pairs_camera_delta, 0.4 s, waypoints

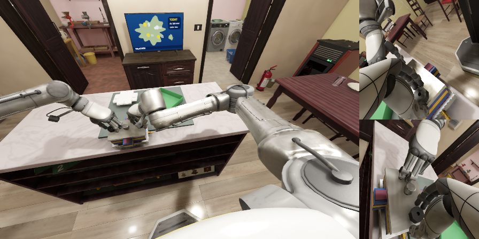R -200 23 604, -3 59 81, -87 -42 28, 43, tips 14 21 134, 26 80 135, 6 81 135, -11 43 71. L -336 42 587, -3 57 82, -100 -9 2, 43, tips 14 -21 134, 26 -80 136, 7 -81 135, -11 -43 71. Base. Head -19 46. Camera 573, 0 -70 -72

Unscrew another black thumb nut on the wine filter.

R: position x=+0 y=+1 z=+0 rotation rx=-1.0 ry=+26.2 rz=+36.5 grip=-2 thumb thumb_x=+0 thumb_y=+2 thumb_z=+0 index index_x=+0 index_y=-1 index_z=+0 middle middle_x=+0 middle_y=-2 middle_z=+0 ring ring_x=+0 ring_y=+0 ring_z=+0 | L: position x=+1 y=+1 z=+0 rotation rx=-2.0 ry=+25.9 rz=+36.3 grip=-3 thumb thumb_x=+1 thumb_y=-3 thumb_z=+0 index index_x=+0 index_y=+3 index_z=+0 middle middle_x=+0 middle_y=+1 middle_z=+1 ring ring_x=+0 ring_y=-1 ring_z=-1 | base forward=+0 left=+0 turn_left=+0.0 | head pan=+0.1 tilt=+0.0
